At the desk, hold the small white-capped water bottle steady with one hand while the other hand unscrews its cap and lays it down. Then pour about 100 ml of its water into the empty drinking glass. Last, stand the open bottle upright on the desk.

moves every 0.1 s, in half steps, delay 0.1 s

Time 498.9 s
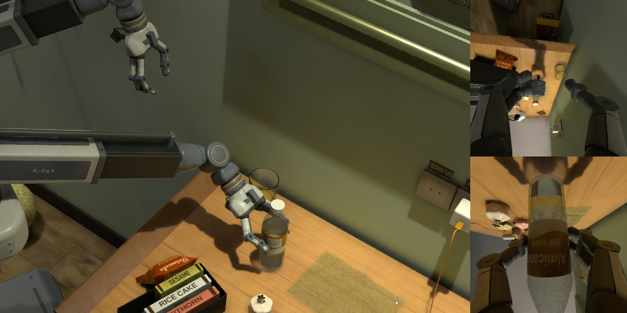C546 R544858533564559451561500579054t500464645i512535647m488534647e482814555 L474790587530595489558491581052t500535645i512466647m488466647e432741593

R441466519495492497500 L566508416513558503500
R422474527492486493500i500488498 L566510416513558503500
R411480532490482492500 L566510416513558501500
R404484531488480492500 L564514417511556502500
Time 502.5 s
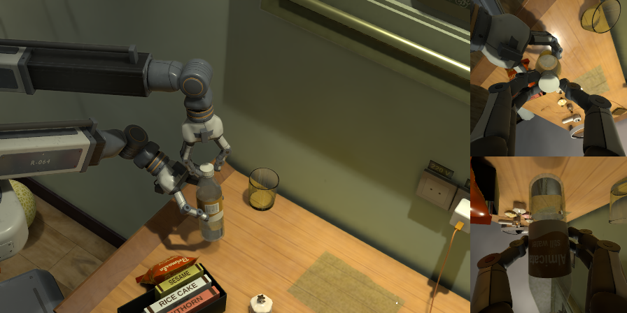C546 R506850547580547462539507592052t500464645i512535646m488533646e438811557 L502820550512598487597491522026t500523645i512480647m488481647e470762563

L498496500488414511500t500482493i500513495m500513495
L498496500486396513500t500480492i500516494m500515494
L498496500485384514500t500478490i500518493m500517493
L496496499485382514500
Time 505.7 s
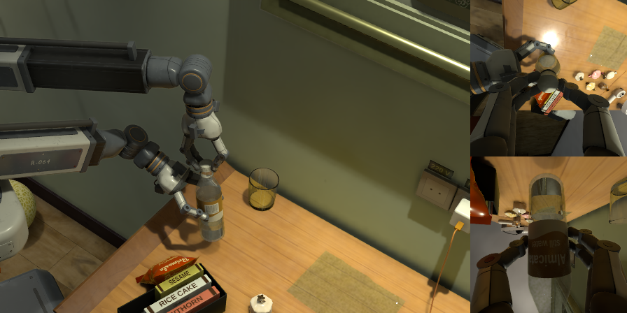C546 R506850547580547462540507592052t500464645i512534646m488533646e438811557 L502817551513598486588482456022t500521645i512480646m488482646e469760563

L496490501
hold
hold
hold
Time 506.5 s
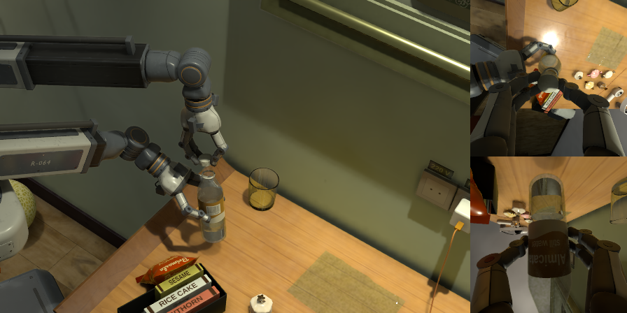C546 R508850546580549464537507593052t500464645i512534646m488533646e440810555 L501811551513598487588482456023t500521645i512480646m488482646e469754564

R547496473506484509500 L489444506
R560492464509478512500 L489444506
R567482453511472514500 L493454506
R570470444511466512500 L495468505
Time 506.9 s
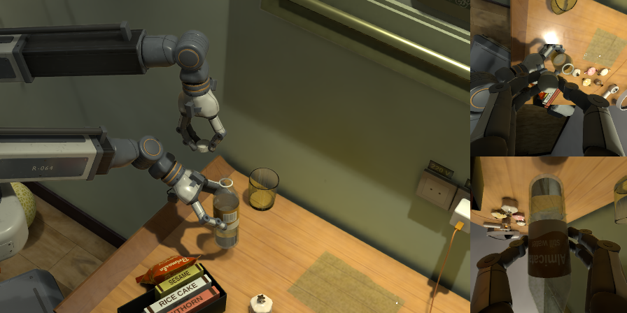C546 R517850540580555475526505596052t500464645i512534646m488533646e446808548 L500802553513598487588482456023t500521645i512480646m488482646e467748565

R562454435508464508500 L497490503500502500500
R551442432505468505500 L496506501502504500500
R533436437502480502500 L498526498502510500500
R520438449500490500500 L498544498504516499500
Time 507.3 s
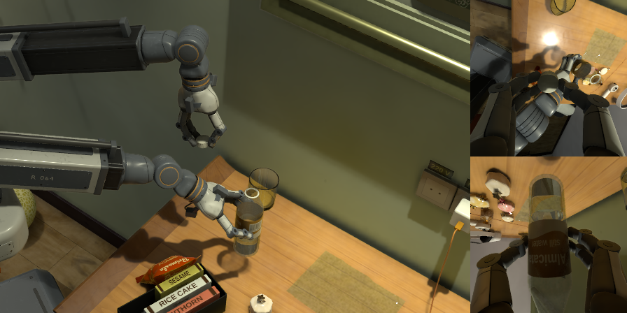C546 R530841528579561496504500600052t500464645i512535646m488533646e456799529 L500801553513598487587483455023t500521645i512480646m488482646e467745565

R510448461 L500564500506526499500
R508458470 L500578500508536498500
R506472482500500498500 L500592500510548498500
R506482489 L502598498509556496500
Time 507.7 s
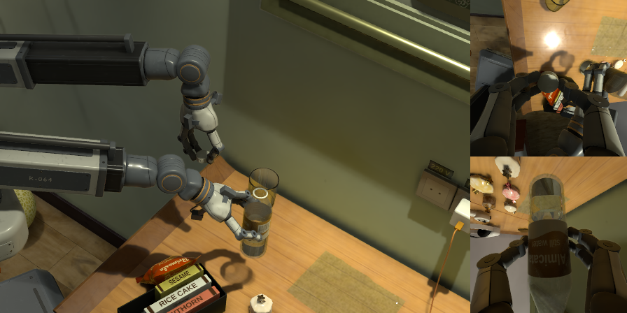C546 R532832520579561498502501600052t500464645i512535646m488533646e459791520 L500815553511599489576484437023t500521645i512480646m488482646e468755564

R501490496 L502600498511560495500
L500598500512562497500t500480492i500518493m500514495
L500596500514562497500t500477490i500520492m500517494
L502596500511562495500t500475488i500522491m500519493
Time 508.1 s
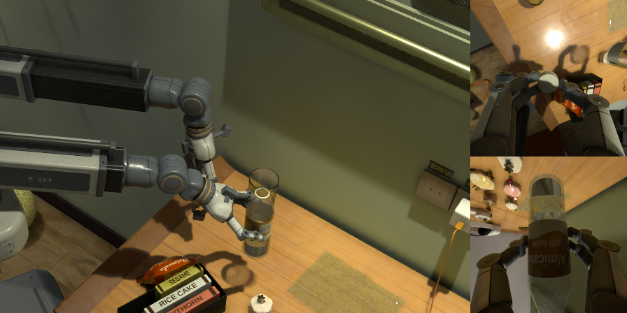C546 R533831519580560498502501600052t500464645i512535646m488533646e459790519 L501835553509599492544489411022t500521645i512480646m488482646e470772563

L502600498511562495500m500518493
L500604498511560495500
L500604498511554495500
L500602500509546496500
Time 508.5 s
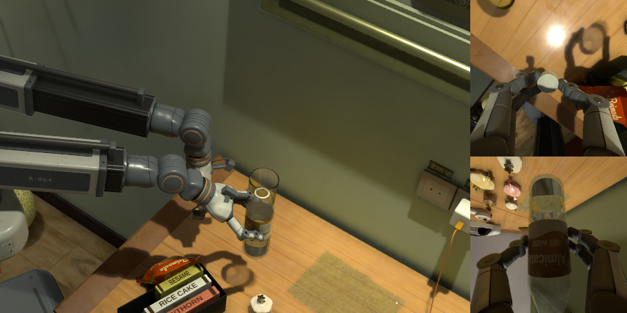C546 R533831519580560498502501600052t500464645i512535646m488533646e459790519 L501856552510599496504496400022t500520644i512480646m488482646e471790560

L500590500506530499500t500478491i500520492m500517494
L498576500502516500500t500483494i500516494m500512496
L498556500
L498544500
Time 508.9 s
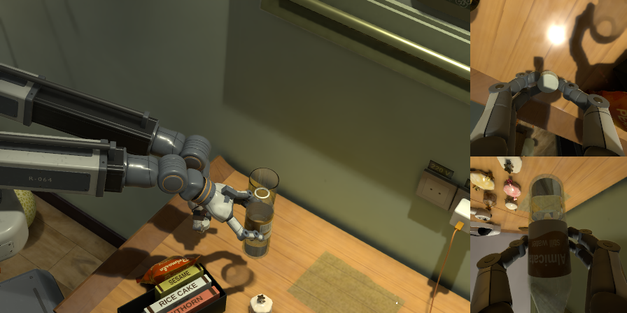C546 R533831519580560498502501600052t500464645i512535646m488533646e459790519 L501874552510600498485499401022t500521645i512480646m488482646e471806559

L498530500
L498522500
L498512500
L498508500
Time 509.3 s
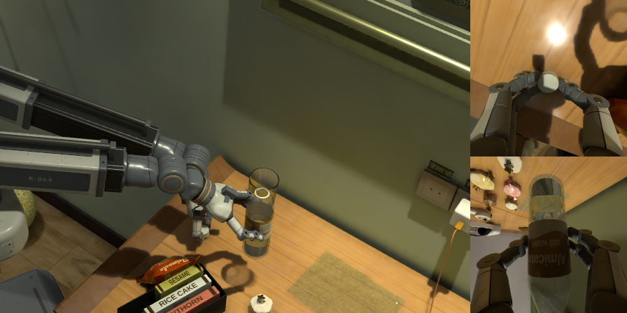C546 R533831519580560498502501600052t500464645i512535646m488533646e459790519 L501881552510599498485499401023t500521645i512480646m488482646e471813559

L498506500
L498504500t500487495i500512496m500509497
L498502500t500495499i500504499m500503499
Lt500501500i500499500m500499500
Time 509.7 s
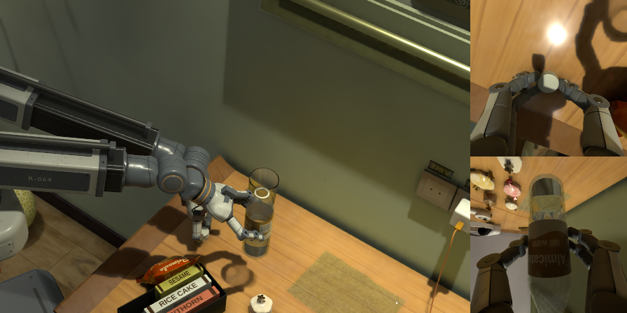C546 R533831519580560498502501600052t500464645i512535646m488533646e459790519 L501882552510599498485499401023t500521645i512480646m488482646e471814559

Lt500502500i500498500m500498500
Lt500502500i500496500m500496501
Lt500503500i500495500m500495501
L498500500t500508500i500492500m500487501
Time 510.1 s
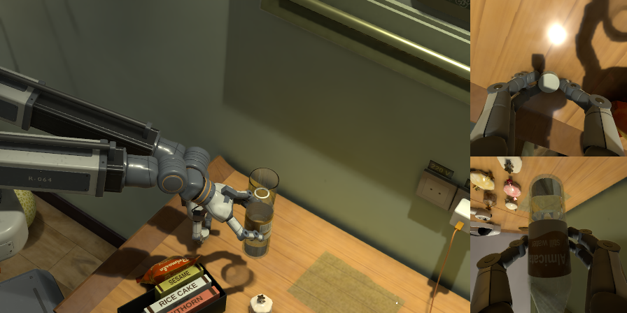C546 R533831519580560498502501600052t500464645i512535646m488533646e459790519 L501882552510599498485499401028t500524645i512477646m488481645e472814559

Lt500510500m500485501
Lt500510500m500484501
Lt500505500m500486501
Lt500499500m500489501
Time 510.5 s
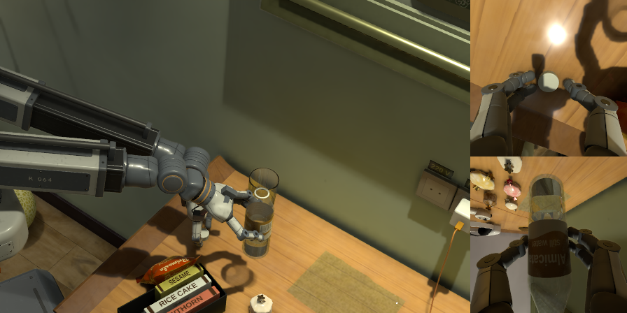C546 R533831519580560498502501600052t500464645i512535646m488533646e459790519 L501882552510599498485499401047t500535645i512471646m488470645e472814559

Lt500497500m500491502
Lt500497500
Lt500498500m500494502
Lm500495502
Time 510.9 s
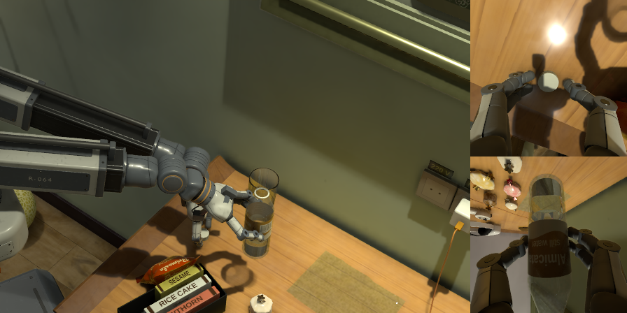C546 R533831519580560498502501600052t500464645i512535646m488533646e459790519 L501882552510599498485500401046t500532645i512470646m488467646e472814559

Lm500496502
R498496502 L498498502t500506500i500494500m500490501
L498492502500500498500m500489501
L497480505499500496500t500505500m500489501
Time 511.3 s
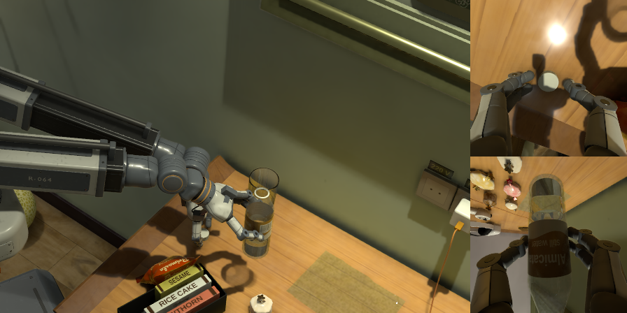C546 R533831519580560498502501600052t500464645i512535646m488533646e459790519 L501882552510599498485500401054t500535645i512467646m488461647e471814558

L497464507499500494500i500497500m500497500
R497498505 L495448513498498492500m500505499
R500502508496500499500 L494434522498498490500m500507499
R503508516489498498500 L492426537495492487500
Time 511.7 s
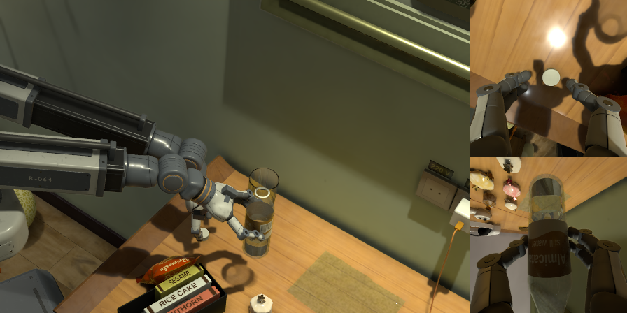C546 R533831520580560498502501600052t500464645i512535646m488533646e459790519 L501875554514599498486500401058t500537645i512464646m488460647e469809560

R509514523483498496500 L490422555488486482500m500503500
R512520528476496493500 L486426575480480476500
R513522534470496492500 L484432585478478472500
R514524538463494492500 L483436590477474470500
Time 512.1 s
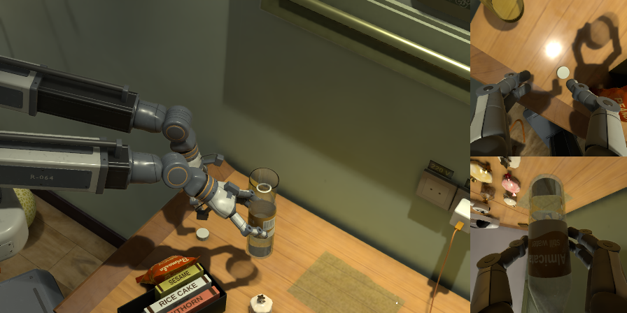C546 R536835524582557492500514599052t500464645i512535646m488533646e461794525 L500860565528596490495492400056t500537645i512464646m488464647e460798572

R515526540457494489500 L485438591475470469500
R514528538452492488500 L485438589474470467500
R516526537450492488500 L485440589478470466500
R516526535449492491500 L483444583481472471500
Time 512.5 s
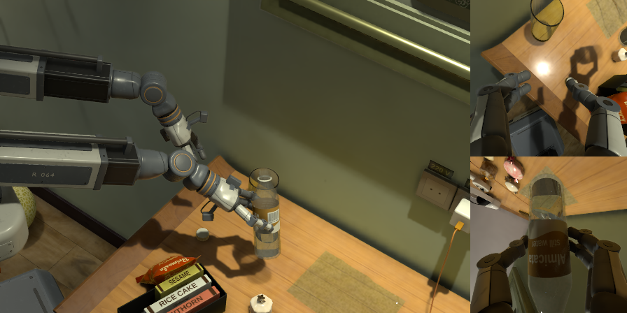C546 R539840531586547480498542591052t500464645i512535646m488533646e463803536 L498848583550585483511474404056t500537645i512464646m488464647e444792591

R516524535449494491500 L486450575486474474500
R514524534451494490500 L489456562489480480500
R516524535451494490500 L490464549493484485500
R516526535451494490500 L493474534496490491500
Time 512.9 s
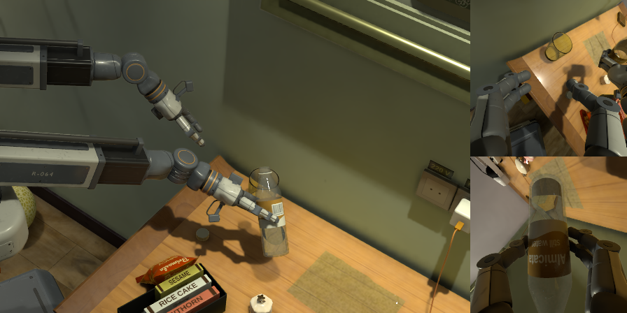C546 R543846538590533470498571571052t500464645i512535646m488533646e466815547 L496838597566574485521462410056t500537645i512464646m488464647e432790602

R516528537449496493500 L494482522499494494500
R516528535451496492500 L496490511499496496500
R516528535456498493500 L497494507500498498500
R515526532464498494500
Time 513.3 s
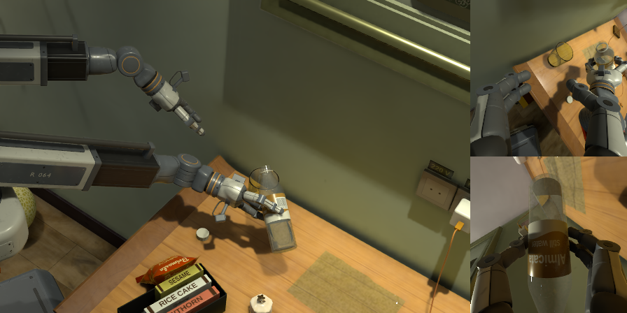C546 R546852545592517465500590543052t500464645i512535646m488533646e469828557 L495835602569571486524460411056t500537645i512464646m488464647e428788605

R515522530471498496500
R511516524479498496500
R508512517485500499500
R503506512492500500500
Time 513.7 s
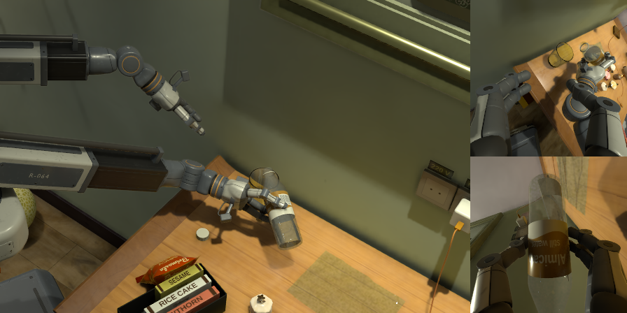C546 R549856551593507463503597525052t500464645i512535646m488533646e473838563 L495835602569571486524460411056t500537645i512464646m488464647e428788605

R501500504
hold
hold
R498496500
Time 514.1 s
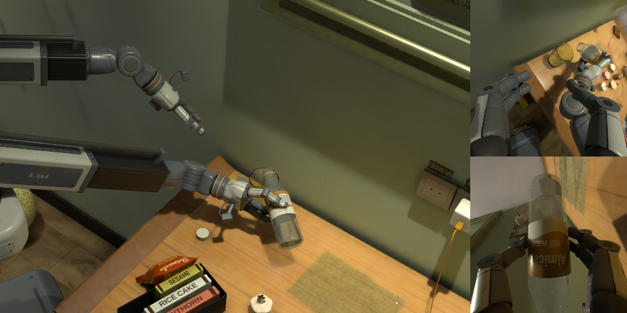C546 R550857552593506463502597523052t500464645i512535646m488533646e474840565 L495835602569571486524460411056t500537645i512464646m488464647e428788605

hold
R498496500498500498500t500513498i500490499
hold
R498494498496500499500
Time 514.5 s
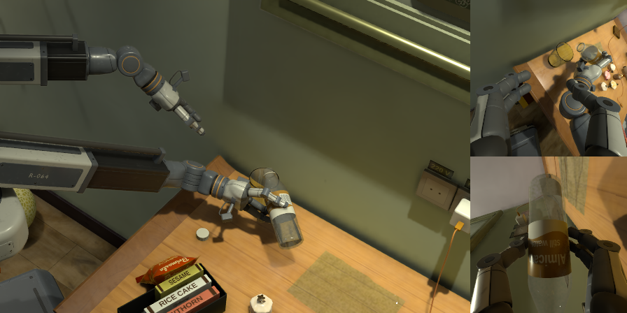C546 R550857552593506463503597522052t500464645i512535646m488533646e474841565 L495835602569571486524460411056t500537645i512464646m488464647e428788605

R498494498493500497500
R498492498489500496500
R498494500487500495500
R498490500485500495500
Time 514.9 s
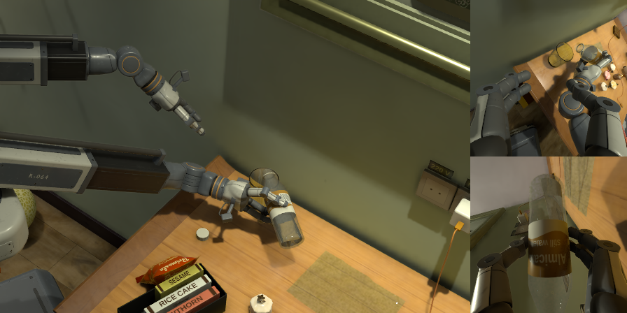C546 R550856552593501463505599516052t500465645i512535647m488533646e474842565 L495835602569571486524460411056t500537645i512464646m488464647e428788605

R498490500485500495500
R498488498485502495500
R498488498487502497500t500514498i500488498m500489498
R498488500487500497500
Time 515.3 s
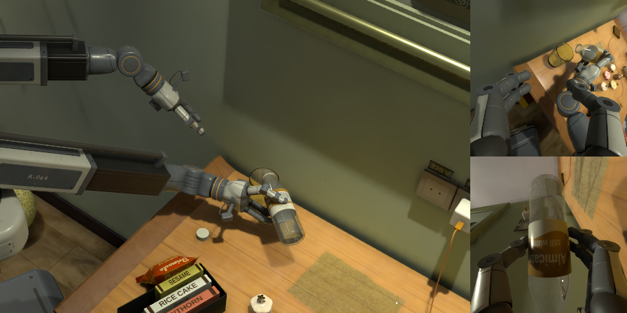C546 R550855552592495462508600506052t500465645i512535647m488533646e474844565 L495835602569571486524460411056t500537645i512464646m488464647e428788605

R498486500489500496500
R498486500489500496500
R498486500489500496500
R498486500489500496500
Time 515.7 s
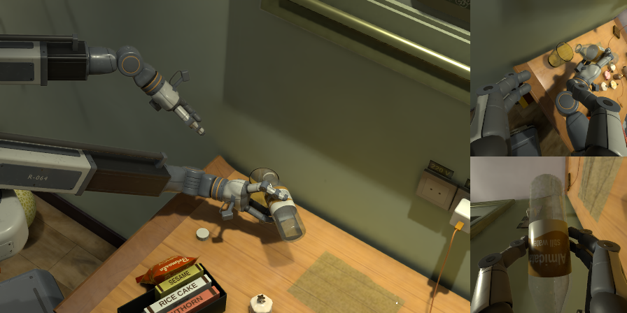C546 R550852552592490463510600498052t500465645i512535647m488533646e474845565 L495835602569571486524460411056t500537645i512464646m488464647e428788605

R498488500489500498500
R498488500491500498500
R498488500491500498500
R498490500493500497500
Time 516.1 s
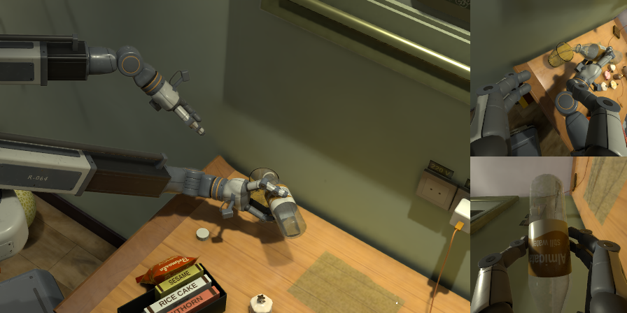C546 R550851552592487463511599492052t500465645i512535647m488533646e474846565 L495835602569571486524460411056t500537645i512464646m488464647e428788605

hold
hold
R498496500
hold
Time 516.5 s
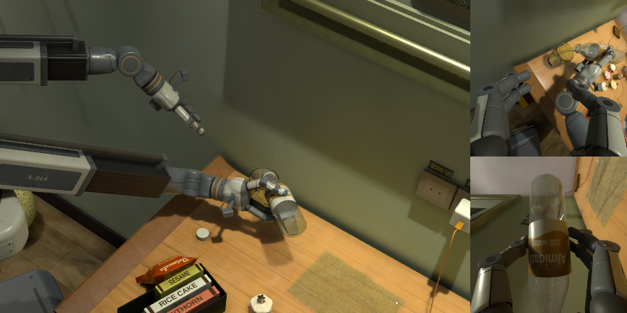C546 R550850552592485464512599489052t500465645i512535647m488533646e474846565 L495835602569571486524460411056t500537645i512464646m488464647e428788605

hold
hold
hold
hold
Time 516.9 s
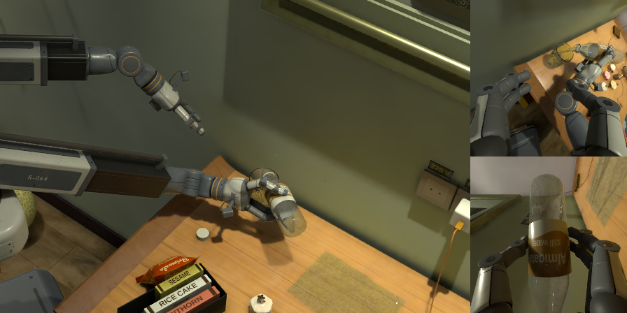C546 R550850553592485464512599489052t500465645i512535647m488533646e474846565 L495835602569571486524460411056t500537645i512464646m488464647e428788605

hold
hold
hold
hold
